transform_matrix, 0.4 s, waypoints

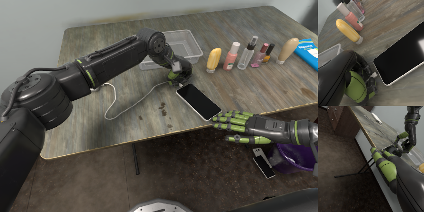R 264 -314 706, 13 20 -97, 67 70 24, 30, tips 56 104 74, 26 143 97, 5 154 101, -18 144 98, -40 122 85. L 519 -196 738, -3 0 -100, -31 95 1, 1, tips 18 -35 107, 18 -56 109, 6 -45 62, -10 -43 56, -22 -42 51. Camera 93 -20 1192, 60 -14 -79, -23 -97 0
right matrix: -0.732 0.668 0.134 0.264 0.680 0.704 0.204 -0.314 0.042 0.240 -0.970 0.706; gripper: 0.030; thumb: 0.056 0.104 0.074; index: 0.026 0.143 0.097; middle: 0.005 0.154 0.101; ring: -0.018 0.144 0.098; little: -0.040 0.122 0.085
left matrix: -0.951 -0.306 -0.029 0.519 -0.307 0.952 0.004 -0.196 0.026 0.012 -1.000 0.738; gripper: 0.001; thumb: 0.018 -0.035 0.107; index: 0.018 -0.056 0.109; middle: 0.006 -0.045 0.062; ring: -0.010 -0.043 0.056; little: -0.022 -0.042 0.051

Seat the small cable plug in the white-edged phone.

right matrix: -0.730 0.673 0.119 0.266 0.682 0.705 0.196 -0.314 0.048 0.224 -0.973 0.704; gripper: 0.029; thumb: 0.057 0.104 0.075; index: 0.027 0.143 0.098; middle: 0.003 0.150 0.106; ring: -0.019 0.142 0.101
left matrix: -0.941 -0.337 -0.027 0.514 -0.338 0.941 0.006 -0.199 0.024 0.015 -1.000 0.738; gripper: 0.000; thumb: 0.021 -0.060 0.090; index: 0.024 -0.032 0.090; little: -0.021 -0.042 0.051
